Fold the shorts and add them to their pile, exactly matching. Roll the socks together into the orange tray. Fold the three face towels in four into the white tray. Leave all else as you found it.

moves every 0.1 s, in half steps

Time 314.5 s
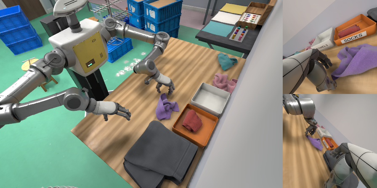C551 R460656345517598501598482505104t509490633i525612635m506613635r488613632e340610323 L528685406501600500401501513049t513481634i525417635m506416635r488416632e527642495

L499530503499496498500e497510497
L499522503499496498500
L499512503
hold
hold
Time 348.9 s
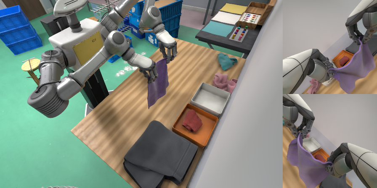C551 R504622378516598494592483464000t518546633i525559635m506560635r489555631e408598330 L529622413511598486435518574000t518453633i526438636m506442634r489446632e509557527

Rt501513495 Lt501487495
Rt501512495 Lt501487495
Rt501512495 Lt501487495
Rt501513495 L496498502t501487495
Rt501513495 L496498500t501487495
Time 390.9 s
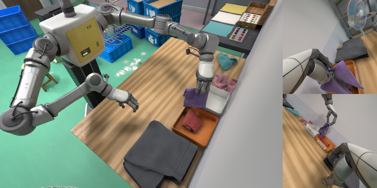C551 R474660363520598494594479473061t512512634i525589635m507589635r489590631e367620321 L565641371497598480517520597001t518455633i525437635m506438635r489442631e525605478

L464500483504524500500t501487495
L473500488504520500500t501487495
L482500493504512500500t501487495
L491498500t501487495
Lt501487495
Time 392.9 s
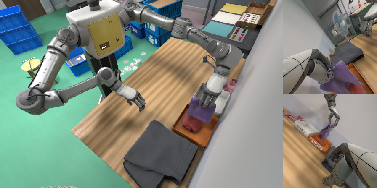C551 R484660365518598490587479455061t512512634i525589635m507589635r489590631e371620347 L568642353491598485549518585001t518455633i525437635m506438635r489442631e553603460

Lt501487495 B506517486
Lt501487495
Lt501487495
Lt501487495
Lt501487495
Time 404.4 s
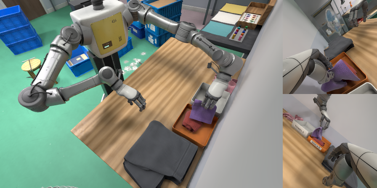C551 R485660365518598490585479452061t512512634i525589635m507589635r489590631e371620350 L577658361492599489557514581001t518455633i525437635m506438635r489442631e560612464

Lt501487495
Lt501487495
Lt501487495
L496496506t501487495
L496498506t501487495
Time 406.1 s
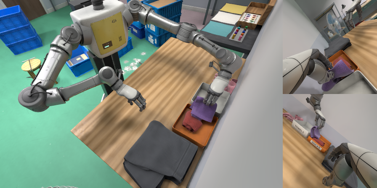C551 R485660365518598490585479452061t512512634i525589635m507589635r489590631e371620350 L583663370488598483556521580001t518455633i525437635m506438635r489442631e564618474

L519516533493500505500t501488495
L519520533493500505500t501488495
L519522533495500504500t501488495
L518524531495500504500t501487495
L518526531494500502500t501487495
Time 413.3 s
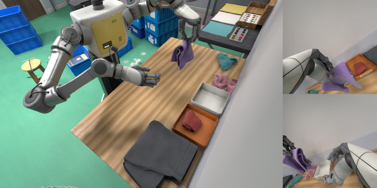C551 R508611377567546558565499424051t513517634i525584635m507584636r489585631e375622350 L548590405508600495415509553001t518455633i525437635m507438635r489443631e570567495

R510484509508504492500i500499500 L479482511501478502500t501487495e478450485
R508486508506502493500 L483484507500482500500t501487495e482458488
R505492507505502496500 L488490507502488499500t501487495e487474490
L493494505t501487495
Lt501487495
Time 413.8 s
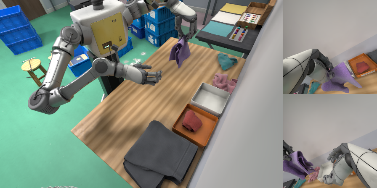C551 R509609377570541558564500423051t513517634i525584635m507584636r489585631e378626350 L545587407508600497410509542001t518455633i525437635m507438635r489443631e567558493

Lt501487495
R499498503 Lt501487495
Lt501487495
Lt501487495
L499500503t501487495
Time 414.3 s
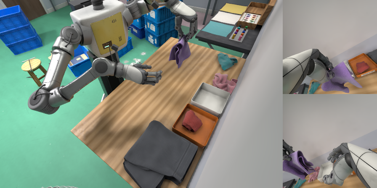C551 R509609377570541558564500423051t513517634i525584635m507584636r489585631e378626350 L545587406508600497410509543001t518455633i525437635m507438635r489443631e567558492

L501500502t501487495
Lt501487495
Lt501487495
Lt501487495
Lt501487495
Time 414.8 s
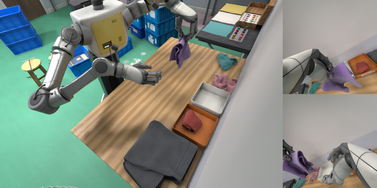C551 R509609377570541558564500423051t513517634i525584635m507584636r489585631e378626350 L546588406508600497410508543001t518455633i525437635m507438635r489443631e567558492

Lt501487495
Lt501487495
Lt501487495
Lt501487495
Lt501487495
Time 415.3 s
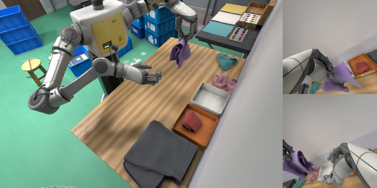C551 R509609377570541558564500423051t513517634i525584635m507584636r489585631e378626350 L546587406508600497410509543001t518455633i525438635m507438635r489443631e567558492

Lt501487495
Lt501487495
Lt501487495
Lt501487495
R502498506t500501500m500499500r500498500 Lt501487495
R509496516503500497500t500506499i500497499m500498499 Lt501487495
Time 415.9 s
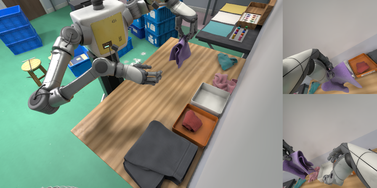C551 R509609378570541558564500423050t513518634i525584635m507584636r489584631e378626350 L546587406508600497410509543001t518455633i525438635m507438635r489443631e567558492

R517496523506500493500t500502500i500497500m500497500r500498500 Lt501487495
R524496531507500491500t500503500m500499500r500498500 Lt501487495
R529496537508500488500t500499500i500501500r500499500 Lt501487495
R533496540510500487500i500499500r500498500 Lt501487495
R533496540510500487500t500505500i500497500m500498500r500497500e550550520 Lt501487495
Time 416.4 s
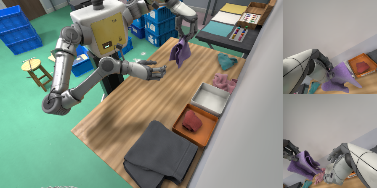C551 R515608384573532560564500423045t514521634i525581635m507582635r489582631e388637354 L546588406508600497410509543001t518455633i525438635m507438635r489443631e567558492

R530496539510500487500t500501500i500500501m500499500r500499500 Lt501487495
R526496535509500490500t500503500i500498500m500496500r500497500 Lt501487495
R521496528508500492500t500502500m500499500 Lt501487495
R516496521506500493500t500508499i500495499m500498500 Lt501487495
Rt500501500i500498500m500498500 Lt501487495
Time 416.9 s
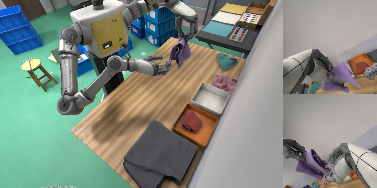C551 R523607393575520563564500423037t515526634i525577635m506579635r489578631e399647359 L546587406508600497410509543001t518455633i525437635m507438635r489443631e567558492

R500498504t500503500i500498500 Lt501487495
Rt499497500i500501500m500498500 Lt501487495
Lt501487495
R502500504 Lt501487495
R509500511 Lt501487495
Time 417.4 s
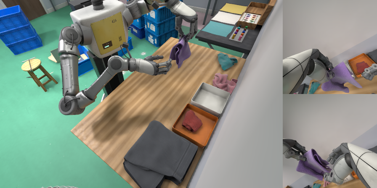C551 R523607394576519563564500423036t514525634i525577635m506577635r489578631e399648359 L546587406508600497410509543001t518455633i525438635m507438635r489443631e567558492

R515502520501502497500r500499500 Lt501487495
R521502524t500505500i500498500m500499500 Lt501487495
R525504526501504497500t500501500i500499500 Lt501487495
R525502528501504497500t500504500i500498500m500498500 Lt501487495
R523502527503504497500t500498500i500500501m500501500 Lt501487495
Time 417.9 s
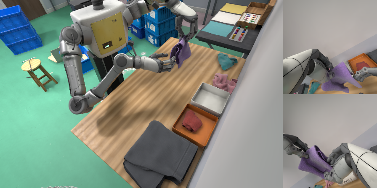C551 R529608400578517561562500421032t515528634i525575635m506575635r489577631e408653364 L546588406508600497410508543001t518455633i525438635m507438635r489443631e567558492

R518502523m500501500 Lt501487495
R513502514m500501500 L496498502t501487495
R506500508i500500499 Lt501487495
Lt501487495
Lt501487495
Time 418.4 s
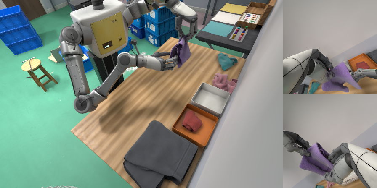C551 R532608402578516560561500421035t514525634i525576635m506576635r489577631e413656367 L546588406508600497410509543001t518455633i525437635m507438635r489443631e567558492

Lt501487495
Lt501487495
Lt501487495
Lt501487495
Lt501487495
Lt501487495
Lt501487495
R498498501t500502500i500498500m500497500r500498500 Lt501487495
Rt500503500i500499500m500499500r500495500 Lt501487495
R500498500t500500501i500501500r500499500 Lt501487495
Rt500499500i500501500m500499500r500499500 Lt501487495
R499498503t500505499i500497500m500497500r500497500 Lt501487495
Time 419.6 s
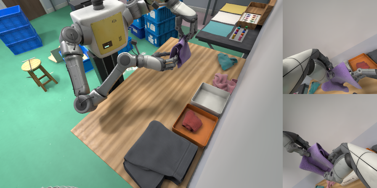C551 R532608402578516561561500421033t515526634i525576635m506575635r489574631e413656367 L546588406508600497410508543001t518455633i525437635m507438635r489443631e567558492

R499498503t500502500i500500501m500499500r500499500 Lt501487495
Rt500503500i500498500m500497500r500498500e498496496 Lt501487495
Rt500499500m500499500r499498500 Lt501487495
Rt500507498i500495499m500497499r499495500 Lt501487495
Rt500501500i500498500m500499500r499500500 Lt501487495
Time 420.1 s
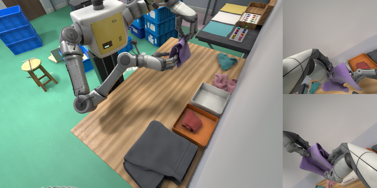C551 R532608402578516561561500421025t515531633i525572635m506571635r488570631e413656367 L546588406508600497410509543001t518455633i525437635m507438635r489443631e567558492

Rt500502500m500499500r500499500 Lt501487495
Rt500507498i499497499m500497499r501498500 Lt501487495
R499498503t500500501i500499500m500498500r501499500 Lt501487495
Rt499497501i500501501m500501501r500499500 Lt501487495
Rt499502500i500499500m500499500r500498500 Lt501487495
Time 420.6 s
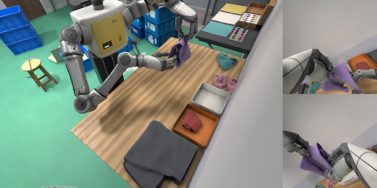C551 R533608402578516560561500421022t516532634i525571635m506570635r489568631e413656367 L546588406508600497410508543001t518455633i525437635m507438635r489443631e567558492

Rt500500501i500499500m500499500r499500500 Lt501487495
R499498503t500501500m500499500r500499500 Lt501487495
Rt500506498i500496499m500498499r500497500 Lt501487495
Rt500502500i500499500m500498500r500498500 Lt501487495
Rt500501501i500497501m500497501 Lt501487495
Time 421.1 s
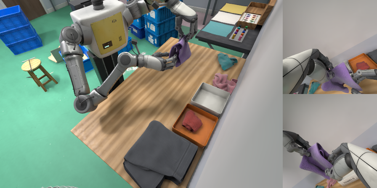C551 R533608402578516560561500421014t516537633i525568635m506567635r488565631e413656367 L546588406508600497410508543001t518455633i525437635m507438635r489443631e567558492

R498498501m500498501 Lt501487495
Rt500501500i500499500m500499500r500499500 Lt501487495
Rt501509497i500495498m500497498r500495500 Lt501487495
Rt501513497i499494498m500496499 Lt501487495
Rt501514496i499493498m500495499 Lt501487495
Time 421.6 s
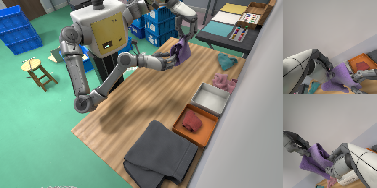C551 R533608402578516561561500421004t517543633i524563634m506563635r488561632e413656367 L546588406508600497410508543001t518455633i525437635m507438635r489443631e567558492

Rt501512496i499494498m500496499 Lt501487495
Rt501512496i499493498m500496499r500498500 Lt501487495
Rt501512496 Lt501487495
Rt501512496m500496499 Lt501487495
Rt501512495i499492497m500495498r500499500 Lt501487495
Rt501512495r500499500 Lt501487495
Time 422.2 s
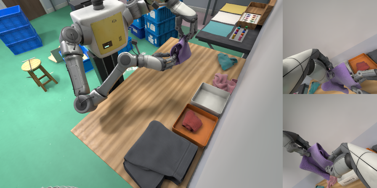C551 R533608402578516560561500421002t518545633i524563635m507561635r488559631e413656367 L546588406508600497410508543001t518455633i525437635m507438635r489443631e567558492

Rt501512495 Lt501487495
Rt501512495 Lt501487495
Rt501512495 Lt501487495
Rt501512495 Lt501487495
Rt501512495 Lt501487495
Rt501513496 Lt501487495
Rt501513496 Lt501487495
Rt501513495 Lt501487495
Rt501512495i500491497r500499500 Lt501487495
Rt501512495 Lt501487495
Rt501512495 Lt501487495
Rt501512495 Lt501487495
Rt501512495 Lt501487495
R497496499499500503500t501512495 L498498501498500501500t501487495
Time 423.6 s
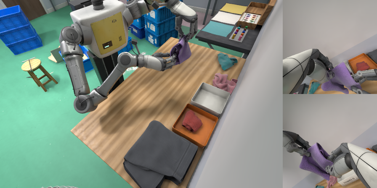C551 R533608402578516560561500421000t518545633i525562635m507561635r488557631e413655367 L546588406508600497410508543001t518455633i525437635m507438635r489443631e567558492

R493492494494498507500t501512495 Lt501487495e499492507
R491486489490496511500t501512495 L499498503496500502500t501487495
R489482485488496514500t501512495 L497496503494500502500t501487495e498486516
R488478483487496516500t501512495 L497498503494500502500t501487495e499486518
R488476483484494518500t501512495 L499498503493500503500t501487495e498488516
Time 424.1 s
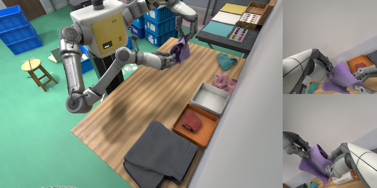C551 R531605398573530561564500423000t518545633i525562635m507561635r488557631e411643358 L545588406506600493410509543001t518455633i525437635m507438635r489443631e566555496

R490476482484494518500t501512495 L499498503493500503500t501487495e500492515
R490478482484494518500t501512495 L500498504493500503500t501487495e500492515
R491478484486496517500t501512496 L498498505493502503500t501487495e502498514
R494476485486496517500t501512496 L497498503493502503500t501487495
R496474486486494517500t501512495 L499498503493500503500t501487495
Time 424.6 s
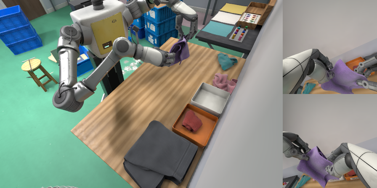C551 R529601394565547559567500426000t518545633i525562635m507561635r488557631e409623350 L545587407503599487410509543001t518455633i525437635m507438635r489443631e566553500

R496474486485494515500t501512495 L499500503491500504500t501487495
R496474486485494515500t501512495 L500500504491500504500t501487495
R496474486485496515500t501512495 L500500504491502504500t501487495
R499474487485496515500t501512495 L500500504491502504500t501487495
R500476489485496515500t501512495 L500500504493500503500t501487495
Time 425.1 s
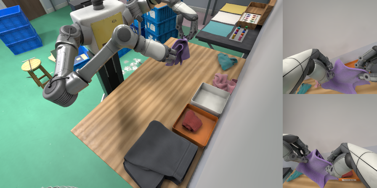C551 R528596390555563555570500429000t518545633i525562635m507560635r488557631e410605347 L546588407500598479410509543001t518455633i525437635m507438635r489443631e568555504

R499478492486496513500t501512495 L499498503493500503500t501490496i498508497m499503498r500498500
R497480493488496512500t501512495 L499498503493500503500t500497499i499504499m500502500r500497500
R496484495491496508500t501512495e504464498 L499500503494500502500t499506501i500499500m500498500r500493500
R497486499492496508500t501512496m500496499 L497500503494500502500t498509501i500497500m500497500r500493500
R497490499492496508500t501512496 Lt499509501m500496500
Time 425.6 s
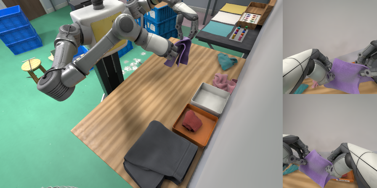C551 R528592388546574550573500432000t518545633i525562635m507560635r488557631e412594347 L546588407497596473410509542010t516462634i525435635m506436635r489435631e569557507

R498492501493496505500t501513495 L499498503496502502500t499506500i500498500r500497500
R498492501493498505500t501513495 L499498503496502502500i500498500m500498500r500497500
R498492501495498504500t501513495 L499498503496500502500i500498500
R498492501495498504500t501513495 L500498504t500502500i500497500m500497500r500497500
R498492501493498505500t501513495 L500498504496500502500i500497500r500497500
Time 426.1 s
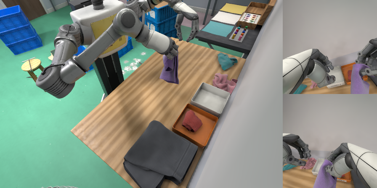C551 R528591388542578547575500434000t518545633i525562635m507560635r488557631e413590347 L546588407496596471410509542018t516467634i525432635m506433635r489432631e570558509

R496492502492498506500t501513495 L500498504t499503500i500497500m500496500r500496500
R496490502492496506500t501513495 L501498506496500502500t499506500i500494500m500494500r500494500
R497488499491496508500t501513495 L501498508496500502500t499509500i500492500m500491500r500492500
R496486495488496512500t501513495 L505496511494500502500t499505500i500495500m500495500r500496500
R493484494484496513500t501513495 L509492516494502502500t500501500i500499500m500499500r500499500
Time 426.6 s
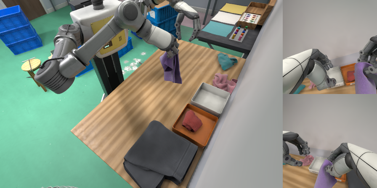C551 R527588387533585540577500436000t518545633i525562635m507560635r488557631e415584348 L547588408494594467410509542035t514475634i525423635m507423635r489423631e571559512

R491484493480494515500t501513495 L516490521494502502500t500499500i500501500m500501500
R491484493479494516500t501513495 L517490525494500502500t499503500i500497500m500497500r500496500
R492484492479496516500t501513495 L517492525493500503500t500503500r500497500
R492488492480496515500t501513495 L517498523493502505500t499503500r500497500
R493490494480496515500t501513495 L517504523492502508500t500501500
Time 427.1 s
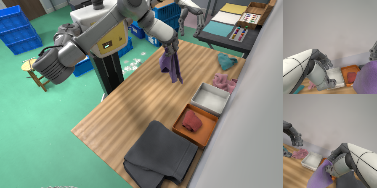C551 R525586384519595525580500440000t518545633i525562635m507560635r488557631e419574351 L552587414490592462410508543040t514477634i525421635m507420635r489420631e571561523

R493490494482498514500t501513495m499496498 L517512523491504508500t499503500i500497500m500497500r500497500
R493490494480498515500t501513495 L519518524489506509500t500501500i500498500m500498500r500499500
R493492494480498513500t501513495 L519524524490508511500t499503500i500497500m500497500r500497500
R493492494481498512500t501513495 L519528524490508513500t500501500i500499500m500499500r500499500
R492494497483498512500t501513495 L517530523490508513500t499504500i500497500m500497500r500497500
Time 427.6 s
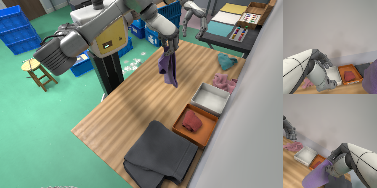C551 R524584382508599511581500441000t518545633i525562635m506560635r488557631e423566354 L557592419481587455412504547046t514480634i525418635m507417635r489417631e571567538

R492494497485498511500t501513495 L514528522490508513500t500501500i500501500m500501500r500500501
R494494496487498510500t501513495 L512524517491508510500t499503500i500497500m500497500r500497500
R494494496488498507500t501513495 L508518514493506509500t499503500i500497500m500497500r500497500
R494496496493500505500t501513495 L504512509
Rt501513495 Li500498500
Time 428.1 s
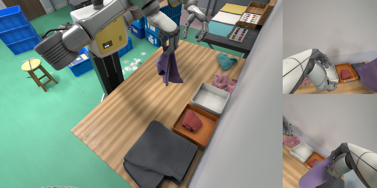C551 R522583380500600500582500442000t518545633i525562635m506560635r488557631e425562356 L560598423470582451415500552054t513484634i525414635m507414635r489413631e569570549

Rt501513495
Rt501513495 L497498499
Rt501513495
Rt501513495
Rt501513495
